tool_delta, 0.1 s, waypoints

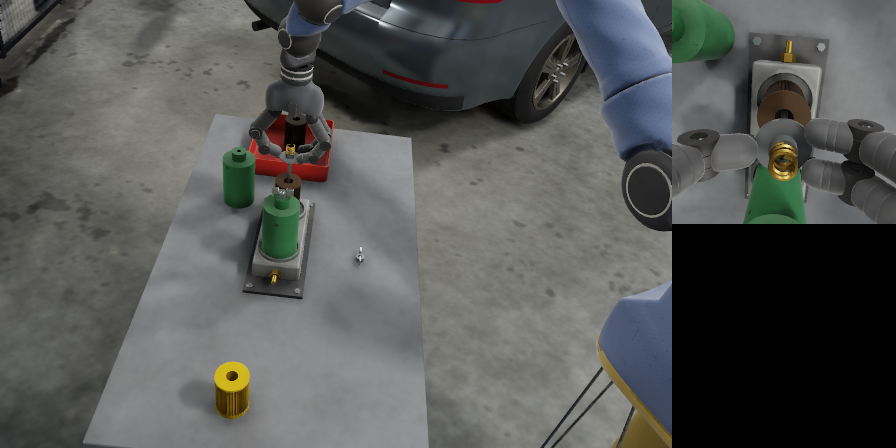R -18 735 1056, -1 100 0, 100 1 -4, 30, tips 0 -29 159, 15 23 160, -15 24 160. Base. Camera 928, 7 65 76, 99 -10 0

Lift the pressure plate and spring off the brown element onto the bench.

R500508471500500500485t500504498i500496498m500497499 B500500500
